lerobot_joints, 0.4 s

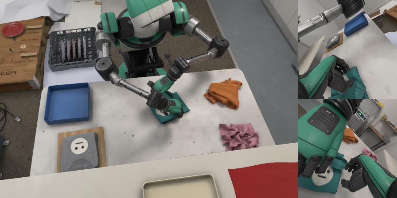R joints 114 14 -72 52 108 -84 -55, 669 1 90, 1 -2 -100, -7 100 -2, 30, tips 15 24 124, 21 69 126, 4 69 125, -12 70 122, -28 72 109. L joints 107 34 -70 103 93 -69 -8, 539 -26 85, 0 -2 -100, -24 97 -2, 27, tips 15 -27 124, 21 -69 126, 4 -69 126, -12 -68 122, -28 -70 109. Torso joints 61. Base. Camera 1168 -263 1093, -51 15 -85, 25 97 2
{"right_j1.pos": 113.7, "right_j2.pos": 14.0, "right_j3.pos": -71.6, "right_j4.pos": 51.9, "right_j5.pos": 107.9, "right_j6.pos": -83.5, "right_j7.pos": -55.4, "right_grip.pos": 31, "right_thumb_x.pos": 14.8, "right_thumb_y.pos": 24.2, "right_thumb_z.pos": 124.2, "right_index_x.pos": 20.6, "right_index_y.pos": 69.1, "right_index_z.pos": 125.7, "right_middle_x.pos": 4.0, "right_middle_y.pos": 69.2, "right_middle_z.pos": 125.4, "right_ring_x.pos": -12.5, "right_ring_y.pos": 69.9, "right_ring_z.pos": 121.7, "right_little_x.pos": -27.9, "right_little_y.pos": 71.8, "right_little_z.pos": 109.5, "left_j1.pos": 106.7, "left_j2.pos": 34.2, "left_j3.pos": -69.6, "left_j4.pos": 103.3, "left_j5.pos": 93.1, "left_j6.pos": -69.5, "left_j7.pos": -8.2, "left_grip.pos": 28, "left_thumb_x.pos": 15.2, "left_thumb_y.pos": -27.3, "left_thumb_z.pos": 123.8, "left_index_x.pos": 20.9, "left_index_y.pos": -68.9, "left_index_z.pos": 125.8, "left_middle_x.pos": 4.0, "left_middle_y.pos": -69.3, "left_middle_z.pos": 125.7, "left_ring_x.pos": -12.1, "left_ring_y.pos": -68.4, "left_ring_z.pos": 121.7, "left_little_x.pos": -27.5, "left_little_y.pos": -70.3, "left_little_z.pos": 108.8, "t1.pos": 60.6, "forward.pos": 0.0, "left.pos": 0.0, "turn_left.pos": 0.0}

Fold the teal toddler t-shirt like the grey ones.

{"right_j1.pos": 113.0, "right_j2.pos": 15.1, "right_j3.pos": -70.9, "right_j4.pos": 52.4, "right_j5.pos": 108.5, "right_j6.pos": -83.6, "right_j7.pos": -56.0, "right_grip.pos": 31, "right_thumb_x.pos": 14.9, "right_thumb_y.pos": 23.5, "right_thumb_z.pos": 124.8, "right_index_x.pos": 20.6, "right_index_y.pos": 69.0, "right_index_z.pos": 125.7, "right_middle_x.pos": 4.1, "right_middle_y.pos": 69.1, "right_middle_z.pos": 125.3, "right_ring_x.pos": -12.0, "right_ring_y.pos": 69.6, "right_ring_z.pos": 121.7, "right_little_x.pos": -27.3, "right_little_y.pos": 71.2, "right_little_z.pos": 108.8, "left_j1.pos": 107.6, "left_j2.pos": 32.3, "left_j3.pos": -70.2, "left_j4.pos": 101.7, "left_j5.pos": 92.8, "left_j6.pos": -70.8, "left_j7.pos": -7.7, "left_grip.pos": 31, "left_thumb_x.pos": 15.1, "left_thumb_y.pos": -24.5, "left_thumb_z.pos": 123.9, "left_index_x.pos": 20.9, "left_index_y.pos": -69.3, "left_index_z.pos": 126.0, "left_middle_x.pos": 4.0, "left_middle_y.pos": -69.7, "left_middle_z.pos": 125.9, "left_ring_x.pos": -12.1, "left_ring_y.pos": -69.6, "left_ring_z.pos": 121.6, "left_little_x.pos": -27.5, "left_little_y.pos": -71.6, "left_little_z.pos": 108.8, "t1.pos": 60.6, "forward.pos": 0.0, "left.pos": -0.1, "turn_left.pos": 0.0}
